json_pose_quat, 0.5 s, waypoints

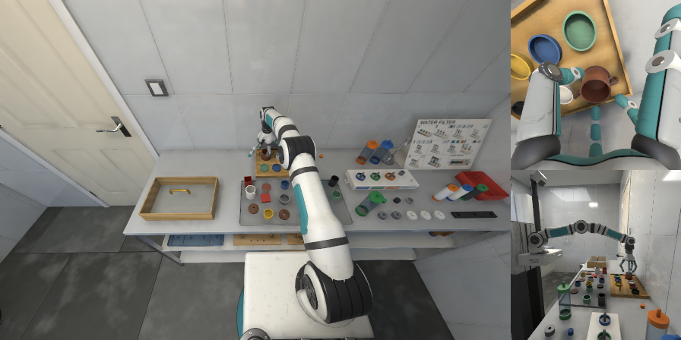R 787 112 86, 0 0 -100, 98 21 0, 68, tips 0 -41 146, 112 -36 130, 25 34 147, -25 34 147, -112 -37 130. Base. Camera 21 186 820, 64 -1 -77, -1 -100 0
{"arm": {"position": [0.787, 0.112, 0.086], "rotation": [0.002, 0.629, 0.777, -0.001], "gripper": 0.068, "thumb": [0.000, -0.041, 0.146], "index": [0.112, -0.036, 0.130], "middle": [0.025, 0.034, 0.147], "ring": [-0.025, 0.034, 0.147], "little": [-0.112, -0.037, 0.130]}, "base": [0.000, 0.000, 0.000]}

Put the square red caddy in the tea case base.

{"arm": {"position": [0.701, 0.155, 0.095], "rotation": [0.001, 0.714, 0.701, -0.001], "gripper": 0.054, "thumb": [0.000, -0.036, 0.146], "middle": [0.021, 0.029, 0.146], "ring": [-0.020, 0.028, 0.146], "little": [-0.112, -0.036, 0.130]}}
